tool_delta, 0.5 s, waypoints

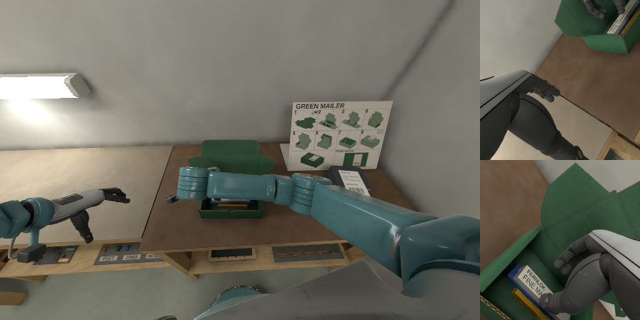R -74 492 312, 23 97 -1, 0 1 100, 44, tips 15 17 124, 21 76 126, 4 76 126. L -370 438 189, 0 100 0, -32 0 -95, 96, tips 15 13 123, 21 -106 124, 4 -106 125. Base. Head -16 47. Camera 585, 0 73 68, 100 0 0

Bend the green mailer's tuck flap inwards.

R500499500500500500499t500500500i500500500m500500500 L500501500t500500500i500500500m500500500 B470542383 E500500
